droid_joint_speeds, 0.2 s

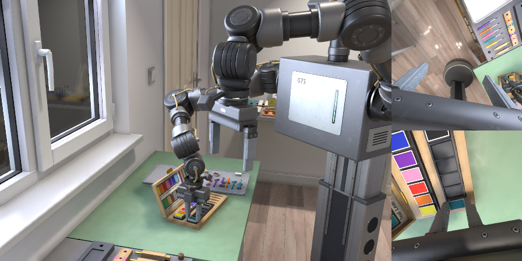R joints 67 41 -102 108 -68 -25 123, 410 -271 38, 1 0 -100, -52 85 0, 30. L joints 129 10 -128 75 -72 44 149, 598 178 457, 0 0 -100, 0 -100 0, 110. Torso joints 807. Base. Camera 1089 809 756, -51 -81 -29, -85 53 2

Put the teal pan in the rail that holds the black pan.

[0.00, 0.00, 0.00, -0.01, 0.00, 0.00, -0.05, 0.63, 0.00, 0.00, 0.00, 0.00, 0.00, 0.00, 0.00, 0.00, 0.000, 0.000, 0.000, 0.00]
